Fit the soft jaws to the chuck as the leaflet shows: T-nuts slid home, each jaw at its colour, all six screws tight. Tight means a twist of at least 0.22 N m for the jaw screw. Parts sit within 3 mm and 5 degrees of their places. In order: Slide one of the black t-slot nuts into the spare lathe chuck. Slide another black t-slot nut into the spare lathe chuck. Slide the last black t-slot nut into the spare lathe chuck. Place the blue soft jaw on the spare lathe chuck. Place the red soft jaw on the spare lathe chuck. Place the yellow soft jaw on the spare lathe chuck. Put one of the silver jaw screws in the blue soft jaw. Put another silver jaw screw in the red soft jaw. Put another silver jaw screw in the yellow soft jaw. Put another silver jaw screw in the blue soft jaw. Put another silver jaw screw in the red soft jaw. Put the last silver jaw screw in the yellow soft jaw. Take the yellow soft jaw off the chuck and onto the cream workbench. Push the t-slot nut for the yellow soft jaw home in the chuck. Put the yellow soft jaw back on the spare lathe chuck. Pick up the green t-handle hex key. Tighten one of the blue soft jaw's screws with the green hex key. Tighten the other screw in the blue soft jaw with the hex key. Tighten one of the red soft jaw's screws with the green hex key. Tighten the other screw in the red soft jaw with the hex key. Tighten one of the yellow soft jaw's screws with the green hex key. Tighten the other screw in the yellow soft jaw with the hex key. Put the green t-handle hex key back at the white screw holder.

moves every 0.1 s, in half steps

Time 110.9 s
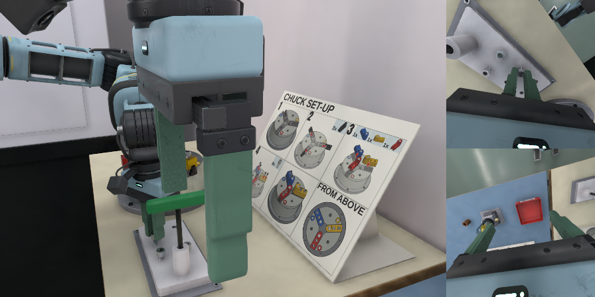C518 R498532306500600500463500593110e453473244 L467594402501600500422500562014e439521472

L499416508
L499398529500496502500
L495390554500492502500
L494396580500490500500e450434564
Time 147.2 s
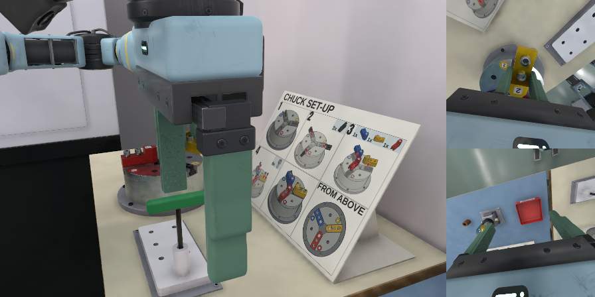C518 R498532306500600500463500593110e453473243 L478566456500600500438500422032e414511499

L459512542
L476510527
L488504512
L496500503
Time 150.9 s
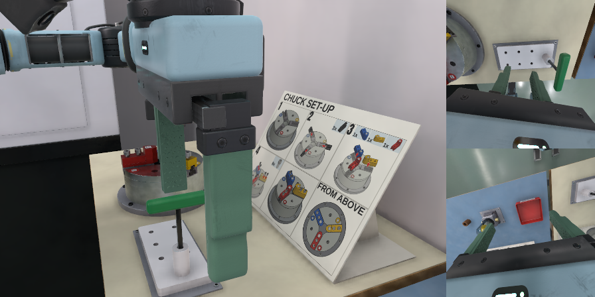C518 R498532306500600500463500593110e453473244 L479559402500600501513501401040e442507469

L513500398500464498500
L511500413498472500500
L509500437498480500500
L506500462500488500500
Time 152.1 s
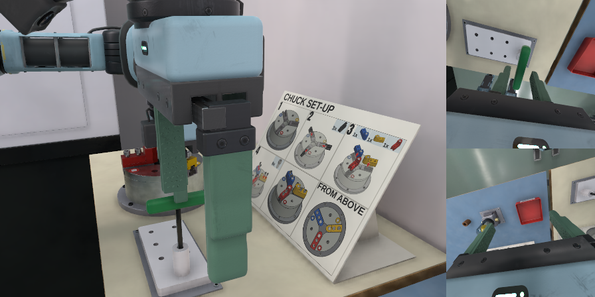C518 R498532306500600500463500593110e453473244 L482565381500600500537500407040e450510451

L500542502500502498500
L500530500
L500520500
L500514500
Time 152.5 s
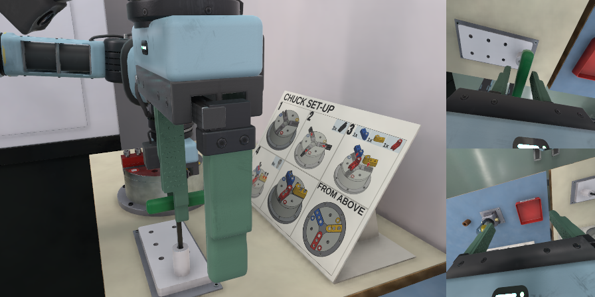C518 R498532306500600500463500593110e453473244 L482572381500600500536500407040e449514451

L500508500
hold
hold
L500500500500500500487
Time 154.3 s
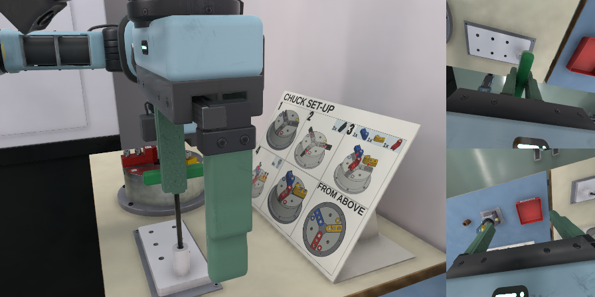C518 R498532306500600500463500593110e453473244 L482558381501600500537500407017e450508451

L494394525500490502500
L493406550500482502500
L489426575500474500500
L487454598500464500500
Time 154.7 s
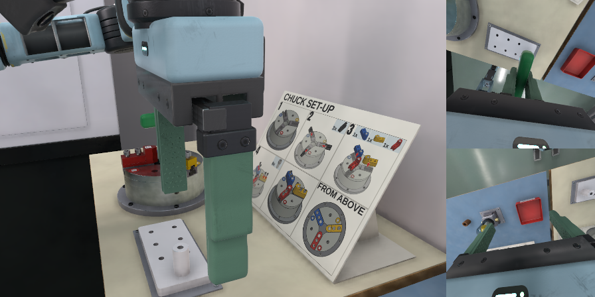C518 R498532306500600500463500593110e453473244 L480539394501600500552500414017e446498460

L485478610500456502500
L485492614498450502500
L485498614500448500500
L484500615500450500500
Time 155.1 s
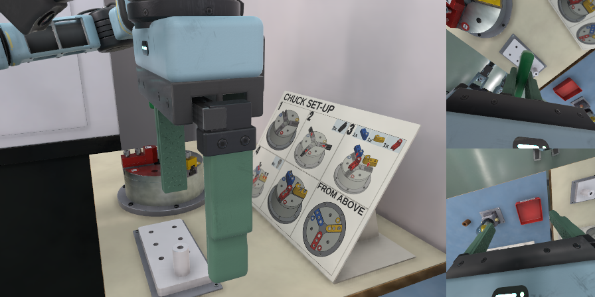C518 R498532306500600500463500593110e453473244 L477537420501600500580499440017e435497479

L484500615500450502500
L485500614500448502500
L485500614500448500500
L485500612500448500500e428498553
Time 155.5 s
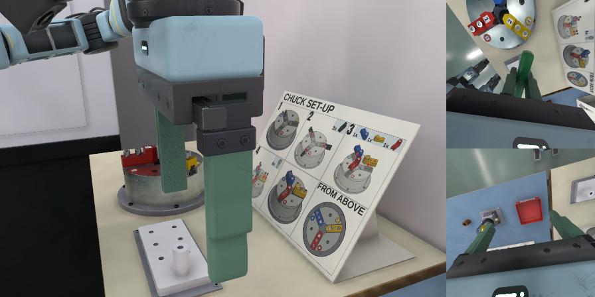C518 R498532306500600500463500593110e453473243 L474538445500600499597499476017e419499495

L483498613500448500500
L484498615502450500500
L485498614502450500500
L485500614500450502500
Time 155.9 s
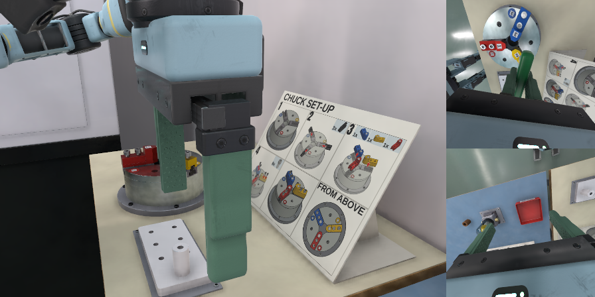C518 R498532306500600500463500593110e453473243 L470537471500600500599500515017e404499504

L485500612500452500500
L486502604500458500500
L487504590500466500500
L491510565500478500500
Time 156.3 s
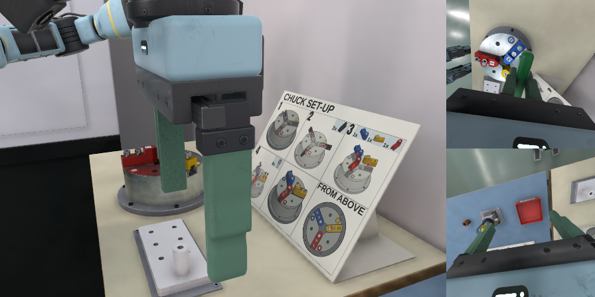C518 R498532306500600500463500593110e453473243 L467538492500600499590500544017e394501508

L496514537502488500500
L499508516
hold
L500498500500500500500
L500500500
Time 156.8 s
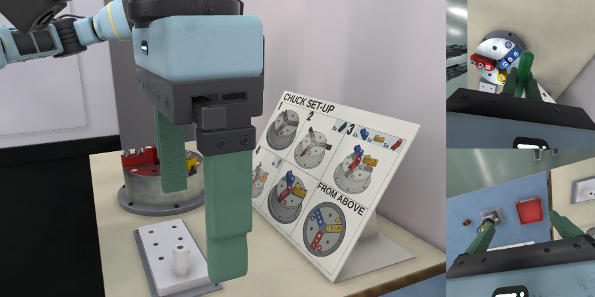C518 R498532306500600500463500593110e453473244 L467540496500600500588500547017e392501508

L498502498
L488508492
L480516487
L483516493
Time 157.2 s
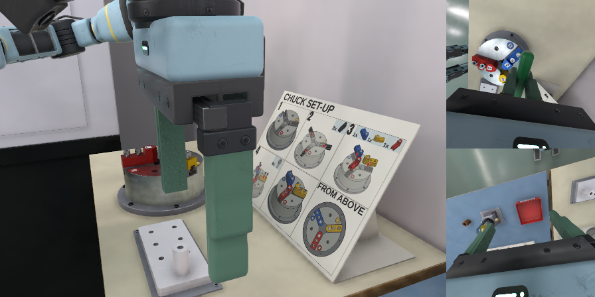C518 R498532306500600500463500593110e453473244 L464542494500600500588500547017e390502509

L494512499
L500508500
L502506500
L500506500
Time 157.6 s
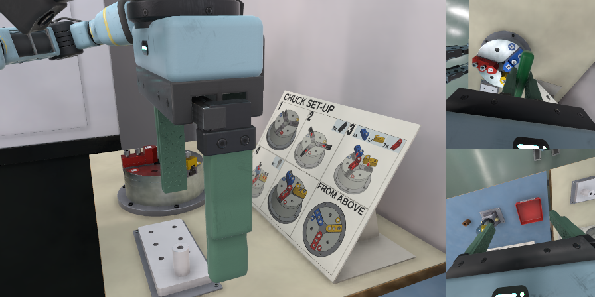C518 R498532306500600500463500593110e453473244 L464544494500600500588500547017e389503509

L500506500
L500504500
L500502500
hold
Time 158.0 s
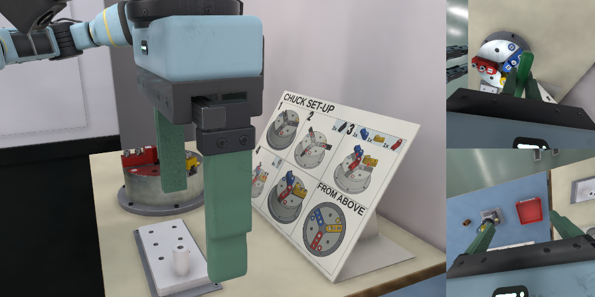C518 R498532306500600500463500593110e453473244 L464545494500600500588500547017e389504509

hold
L500500500500546500500e500492500
L500500500500592500500
L500498500502606500500
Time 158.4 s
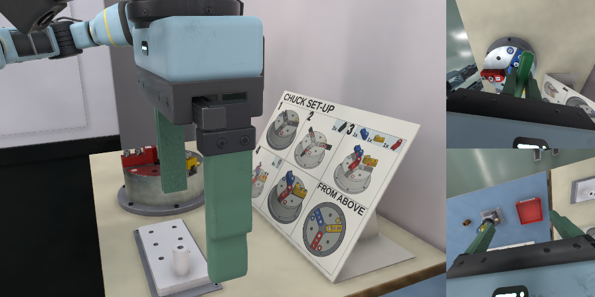C518 R498532306500600500463500593110e453473244 L464545494500600500600500504017e389503509

L500498498502608500500
L502498500500610500500
L502498500500608500500
L500500498500608498500e498496500
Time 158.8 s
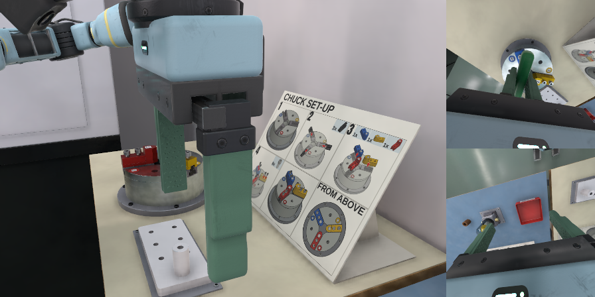C518 R498532306500600500463500593110e453473244 L464545494500600500570500429017e390504509

L500500498502610498500
L500498498502610500500
L500498498500608500500
L500500500500608500500
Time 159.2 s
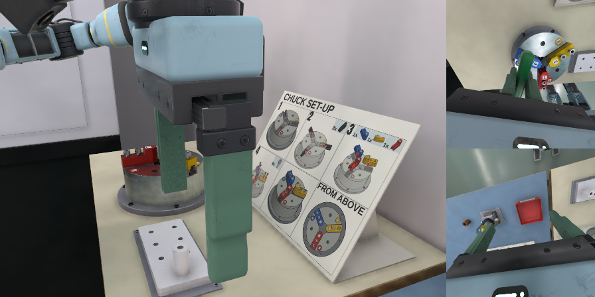C518 R498532306500600500463500593110e453473244 L464545494500600500494500400017e389504509

L500500500500608500500
L500498498500608500500e498496500
L500498498500610500500
L500500498500610500500
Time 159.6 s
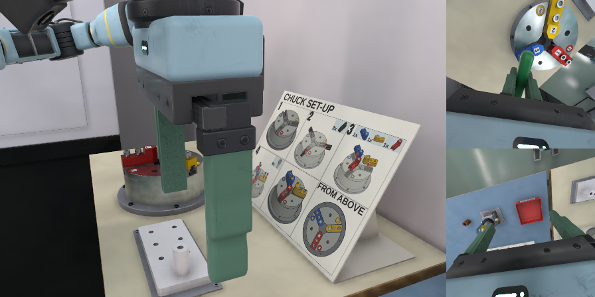C518 R498532306500600500463500593110e453473244 L464545494500600500422500438017e389504509

L498500498500608500500
L498500498500608498500
L498500500500608500500e496496501
L500500500500610500500
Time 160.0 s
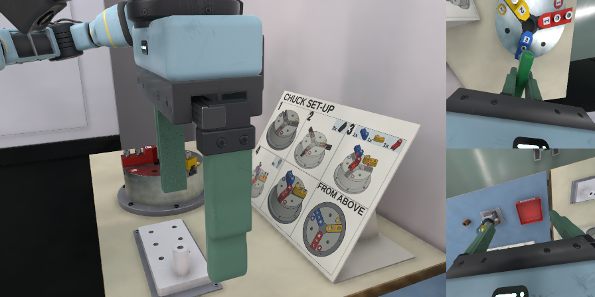C518 R498532306500600500463500593110e453473244 L464545494500600500401500516017e389504509

L500500500500610500500
L500500500500608500500
L498498500500608500500
L498498500500608500500
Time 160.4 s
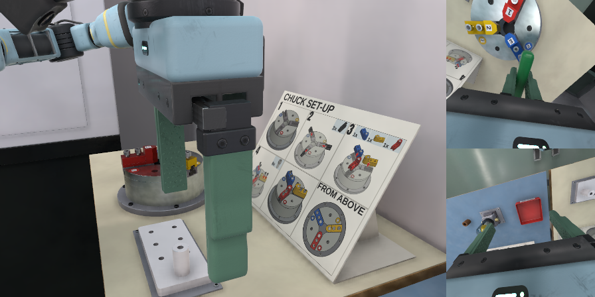C518 R498532306500600500463500593110e453473244 L464545494500600500446500584017e389505509

L500498500500602500500e498496500
L500490498500564500500
L500482498500512500500
L500484498500454500500
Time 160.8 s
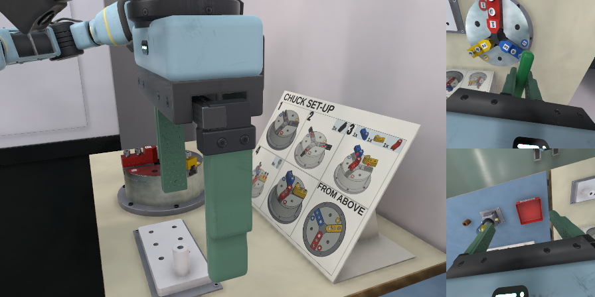C518 R498532306500600500463500593110e453473244 L464543494500600500474500596017e389504509

L500494500500408500500
L500500500500388500500
L500500500498386500500
L500500500498386500500e498494500
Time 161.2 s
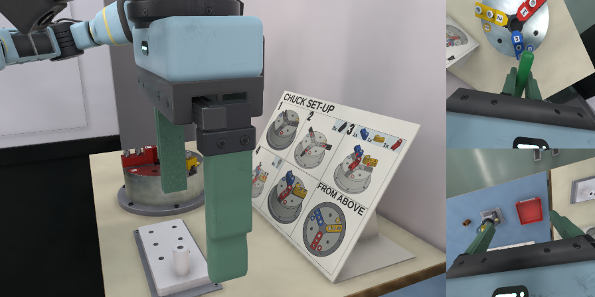C518 R498532306500600500463500593110e453473244 L463543494500600500411500545017e390504509

L500500500498384500500
L502498500500384500500
L502498500500384500500
L500500500498386500500
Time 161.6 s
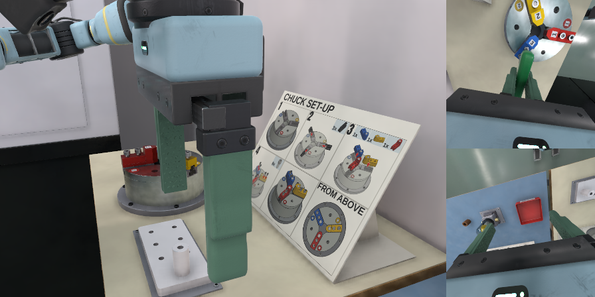C518 R498532306500600500463500593110e453473244 L464543494500600500409500459017e390503509

L500500500498386500500e498494500
L500500500498384500500
L500498500500384500500
L500500500498384502500
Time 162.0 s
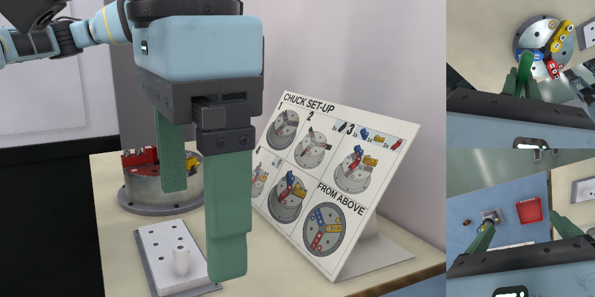C518 R498532306500600500463500593110e453473244 L464543494500600500474500403017e389503509

L502500500498384500500
L500500500500386500500
L500498502500386502500e500492500
L500498502498384500500
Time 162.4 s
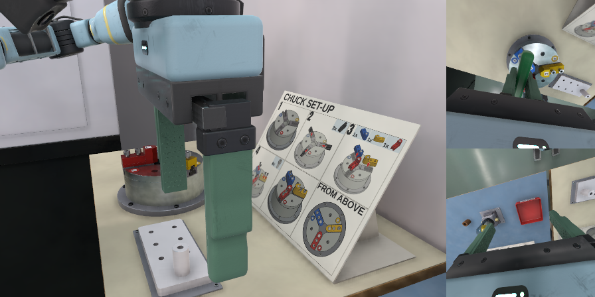C518 R498532306500600500463500593110e453473244 L464543494500600500558500419017e390502509

L500498500498384500500
L500498500498384500500
L500500500498384502500
L498502500498384502500
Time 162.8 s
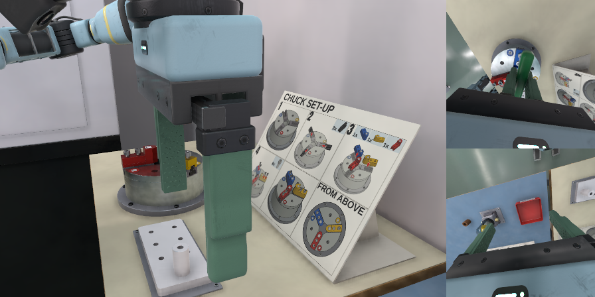C518 R498532306500600500463500593110e453473243 L464543494500600500600500495017e390502509

L498502500500386500500e496494501
L498502500500386500500
L500502500498392500500
L500506500498432500500
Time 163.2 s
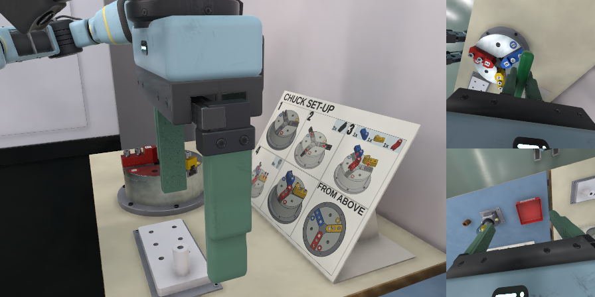C518 R498532306500600500463500593110e453474243 L464544494500600500573500569017e389502509

L500506500
L500506500
L500508500500500500500
hold
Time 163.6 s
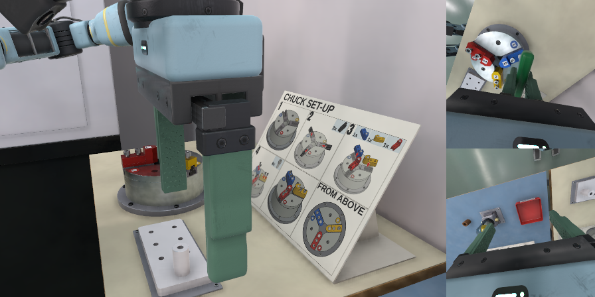C518 R498532306500600500463500593110e453474243 L464545494500600500570500571017e389503509

L500502500
hold
hold
L500500500500548500500
L500500500502598500500
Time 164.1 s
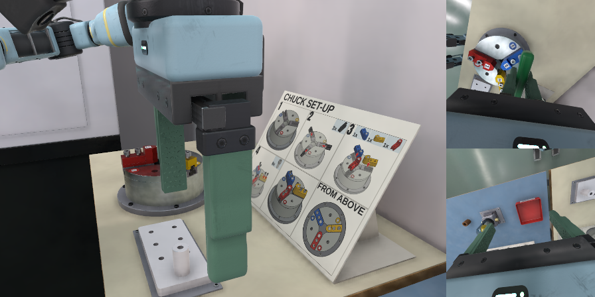C518 R498532306500600500463500593110e453474243 L464545494500600500586500551017e389503509

L502500500502614500500e500496500
L502500500500614500500
L500500500500616500500
L500500498502616498500
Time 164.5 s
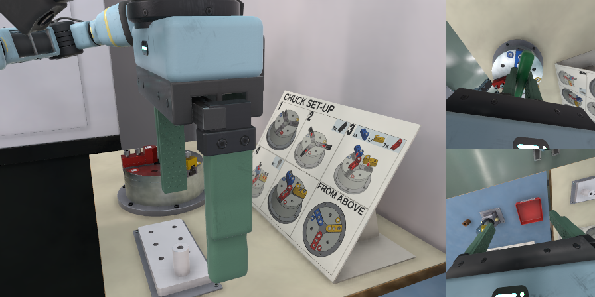C518 R498532306500600500463500593110e453474243 L464546494500600500594500466017e389503509

L500500498502616498500
L500500500500616500500e500498498
L500500500500614500500
L500500498500614500500
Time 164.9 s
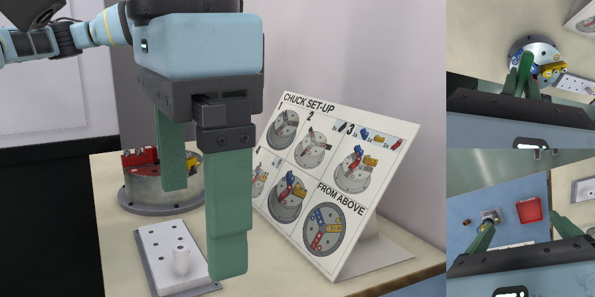C518 R498532306500600500463500593110e452473244 L464546494500600500534500406017e389503509

L500500498502616500500
L500500498502616500500
L500500498500616500500e500496500
L500500500500616500500
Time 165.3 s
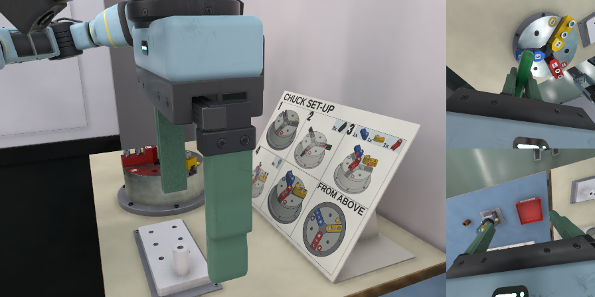C518 R498532306500600500463500593110e453473244 L464546494500600500448500415017e389503509

L500500500500616500500
L500500498500616500500
L500500498500616500500
L498500498500614500500e498496500
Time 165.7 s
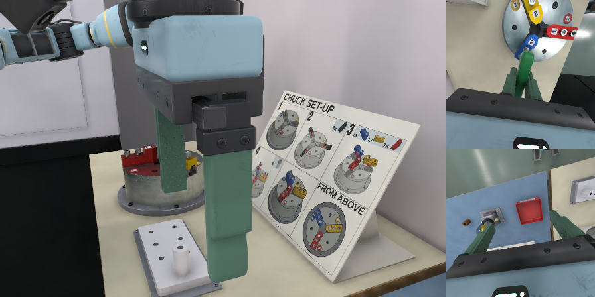C518 R498532306500600500463500593110e453473244 L464546494500600500401500487017e389504509

L498500500500614500500
L498500500500616500500
L500500500500616500500
L500500500500616500500
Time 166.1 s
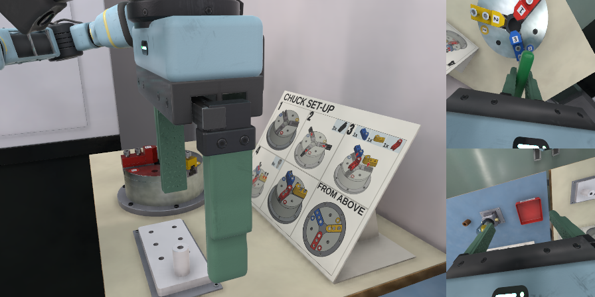C518 R498532306500600500463500593110e453473244 L464546494500600500427500568017e389504509

L500500500500616500500
L498498500500608500500e498496500
L498490498500566500500
L500482498500514500500
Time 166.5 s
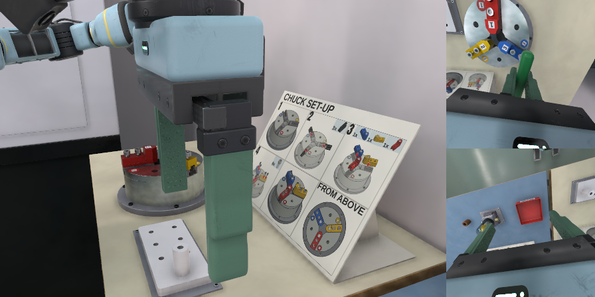C518 R498532306500600500463500593110e453473244 L463545494500600500480500598017e389504509

L500484500500454500500
L500494500500406500500
L500500500500388500500
L500500500498386500500
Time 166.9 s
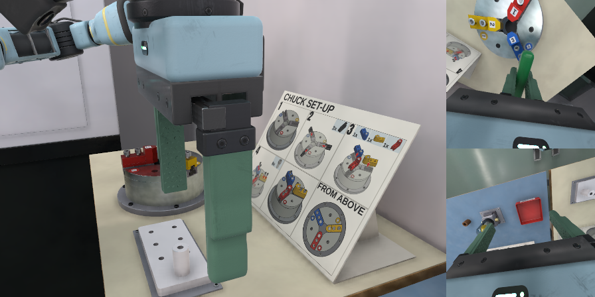C518 R498532306500600500463500593110e453473244 L463543494500600500422500563017e389503509

L502500500498386500500e498494500
L502500500498386500500
L500498500500384500500
L500498500500384500500
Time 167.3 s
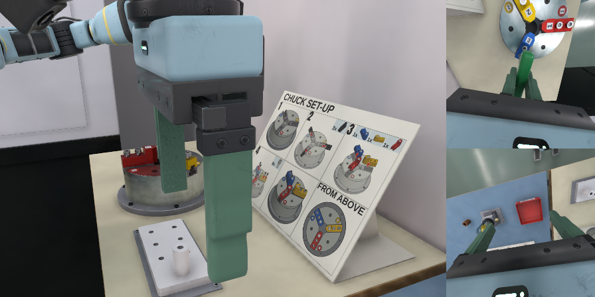C518 R498532306500600500463500593110e453473244 L464543494500600500402500480017e389503509

L500498500498386500500
L500500500498386500500e500494500
L500500500498384500500
L500498500500384500500
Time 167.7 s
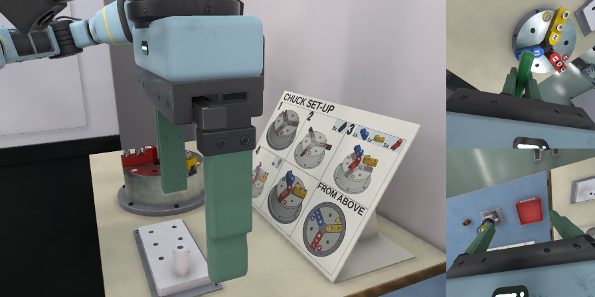C518 R498532306500600500463500593110e453473244 L464543494500600500453500412017e389502509

L500500500498384502500
L502500500498384500500
L502500500500384500500e500494500
L500500500500384500500
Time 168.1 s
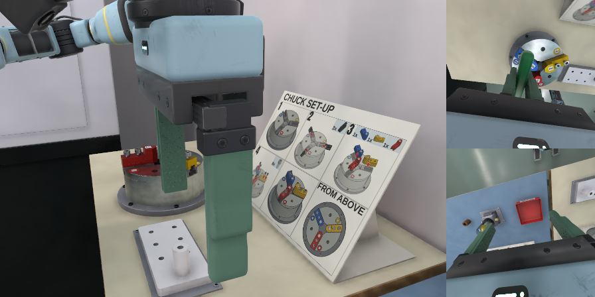C518 R498532306500600500463500593110e453473244 L464543494500600500540500408017e389502509

L500498500498386500500
L500498500498386500500
L500500500498384502500
L500500500498384502500e500494500
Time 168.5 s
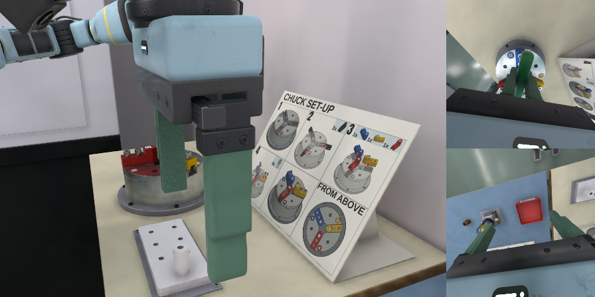C518 R498532306500600500463500593110e453473244 L464543494500600500596500472017e389502509

L500500500498384500500
L498500500500384500500
L498502500500384500500
L498504500498392500500
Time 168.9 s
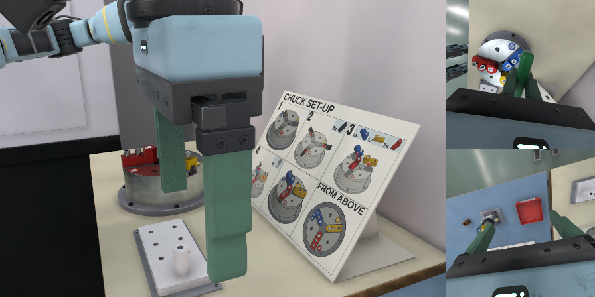C518 R498532306500600500463500593110e453473243 L464544494500600500582499557017e389502509

L500506500498434500500
L500506500
L500506500
L500508500500500500500
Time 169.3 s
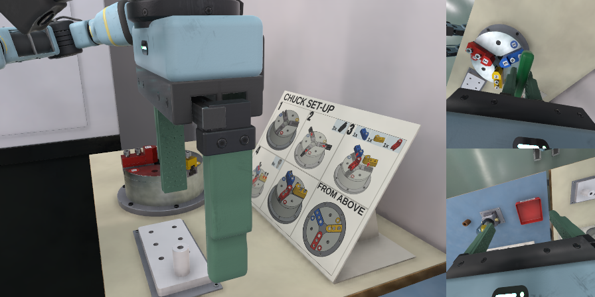C518 R498532306500600500463500593110e453473244 L464545494500600500570500571017e389502509

hold
L500502500
L500500500
hold
L500500500500506500500
